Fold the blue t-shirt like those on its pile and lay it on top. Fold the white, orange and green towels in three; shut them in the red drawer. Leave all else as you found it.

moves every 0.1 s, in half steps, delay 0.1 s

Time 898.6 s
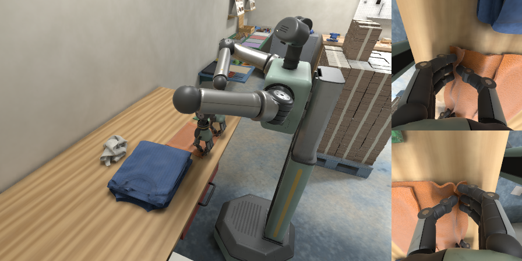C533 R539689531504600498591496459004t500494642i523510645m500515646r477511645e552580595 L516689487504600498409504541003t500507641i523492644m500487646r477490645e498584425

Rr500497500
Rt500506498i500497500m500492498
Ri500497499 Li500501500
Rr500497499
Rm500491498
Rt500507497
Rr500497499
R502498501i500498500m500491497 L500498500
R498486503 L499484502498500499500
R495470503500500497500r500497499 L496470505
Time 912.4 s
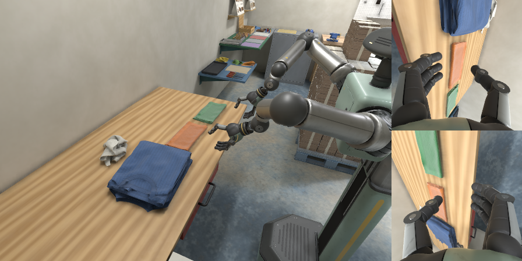C533 R577658544447582521576557470057t500462645i523537647m500537647r477537647e660565577 L532658472424557531447418521057t500538645i523464646m500463646r477464647e572573389

B457508501
B464507500
B472506500
B480504500
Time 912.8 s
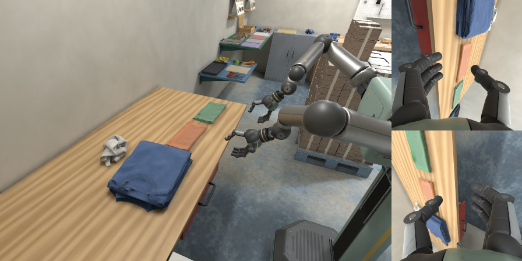C533 R593658534447582521576557470057t500462645i523537647m500537647r477537647e677565566 L548658461424557530447418521057t500538645i523464646m500463646r477464647e589573378

B488502501
L502498501
hold
hold
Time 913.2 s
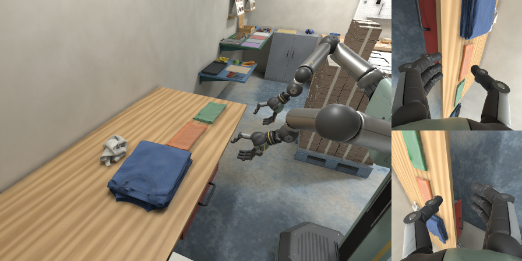C533 R599658529447582521576557470057t500462645i523537647m500537647r477537647e682565563 L554658457424557530447418521057t500538645i523464646m500463646r477464647e594573375

hold
hold
L507522475503502505500t500499500i500501500m500501500r500501500
L507550457506502512500t500498500r500502500e492564440
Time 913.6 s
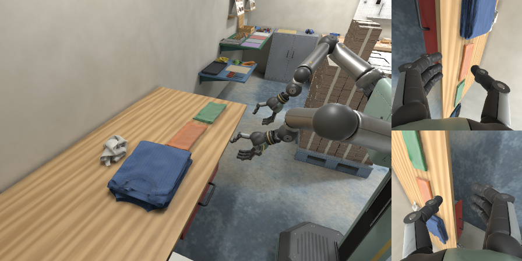C533 R598658530447582521576557470057t500462645i523537647m500537647r477537647e682565563 L554658457424558530447418521057t500538645i523464646m500463646r477464647e594573375

L505560453506502512500t500497500r500501500e496574428
L499556456505502509500t500493499i500503500m500503500r500503500e502550440
L500548464505502509500t500498500r500502500
L500540472505502509500t500497500i500502500m500502500r500502500e499496507
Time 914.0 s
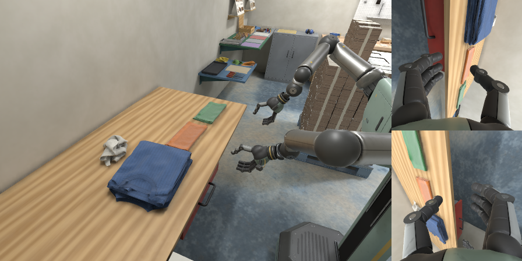C533 R598658529447582521576557470057t500462645i523537647m500537647r477537647e682565563 L554670448420550533453414519054t500536645i523465646m500464646r477465647e594585362

L497534478505502509500t500501500m500501500e498520496
L497532482504502508500t500499500e501564467
L492538475505502509500t500499500e506594461
L487544472507502511500t500495499i500502500m500502500r500502500e504596475
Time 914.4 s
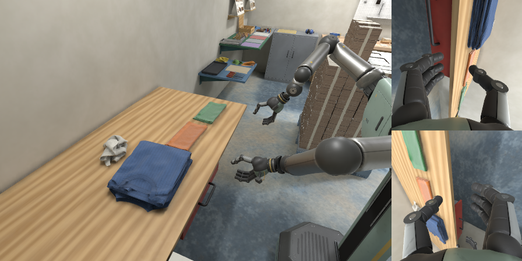C533 R599658530447582521576557470057t500462645i523537647m500537647r477537647e682565563 L554679443417545535459410518050t500534645i523466646m500466646r477466647e594591358

L485548470506502512500t500499500e505584494
L483556473506502515500t500498500i500501500m500501500e505588509
L478564477508500516500t500495500i500503500m500503500r500503500e512592507
L471566479508500516500t500500501r500502500e519594505
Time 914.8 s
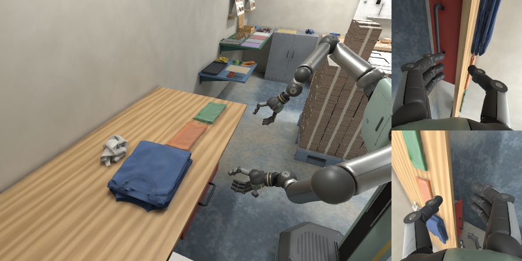C533 R599658529447582521576557470057t500462645i523537647m500537647r477537647e682565563 L550691436414536537467407515047t500532645i523468646m500467646r477468647e595611355

L464568481508500516500t500497500i500502500m500502500r500502500e525592504
L460566486509500515500t500501500i500502500m500502500r500502500e529590508
L461558492507500513500e530578511
L475536496r500501500e518548509
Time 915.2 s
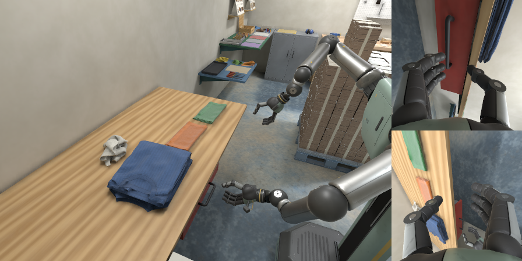C533 R599658529447582521576557470057t500462645i523537647m500537647r477537647e682565563 L542706432411524539478403510042t500529645i523470646m500469646r477470647e601631356

hold
hold
hold
hold
